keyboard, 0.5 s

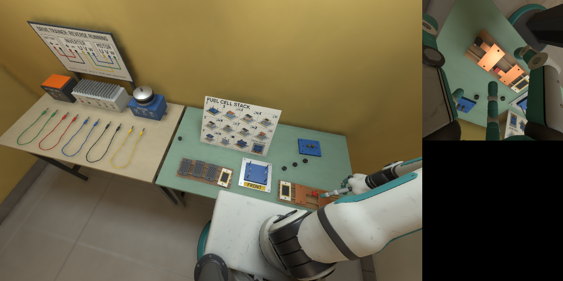R 602 792 199, -7 100 1, -90 -7 44, 144, tips 0 -119 127, 69 -23 147, 68 94 130, 3 -3 137, -69 -23 147. Base. Camera 964, 0 86 51, 100 0 0

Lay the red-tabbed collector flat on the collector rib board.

> d17 f34 q10 l3 x1
